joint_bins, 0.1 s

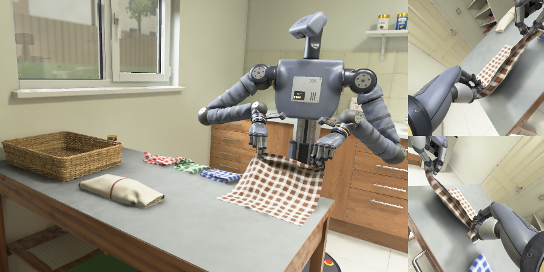R joints 23 49 -57 144 6 -78 57, 392 -117 140, 20 6 -98, 94 28 21, 0, tips 20 49 121, 22 59 126, 7 49 123, -11 43 56, -22 42 51. L joints 6 29 -25 135 22 -75 14, 432 107 139, 18 -11 -98, -85 48 -21, 0, tips 20 -51 121, 28 -56 126, 5 -39 118, -11 -43 56, -22 -42 51. Torso joints 745. Base. Camera 1599 169 463, -89 -40 -21, -42 91 4

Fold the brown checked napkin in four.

128 128 128 128 128 128 128 0 128 128 128 128 128 128 128 128 128 128 128 128 128 128 128 128 128 128 128 128 128 128 0 128 128 128 128 128 128 128 128 128 128 128 128 128 128 128 135 128 128 128
